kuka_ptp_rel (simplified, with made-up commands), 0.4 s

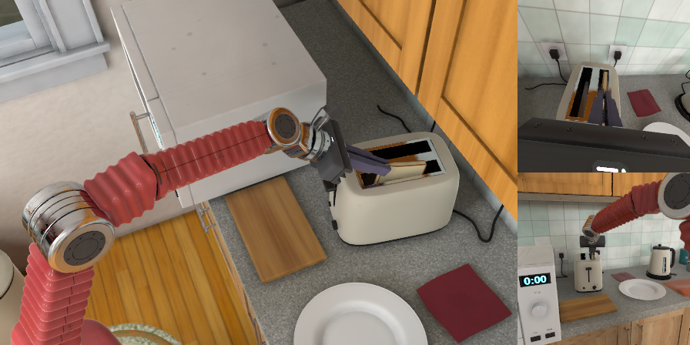R joints 3 21 87 -49 33 63, 776 -146 1133, 67 -44 -60, -55 -84 0, 5. Camera 134 -594 2110, 36 50 -79, 75 -66 -7

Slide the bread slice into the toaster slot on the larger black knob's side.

PTP_REL {A1 -0.24, A2 -0.42, A3 1.10, A4 -1.22, A5 -0.39, A6 1.45}
GRIP(7.3)
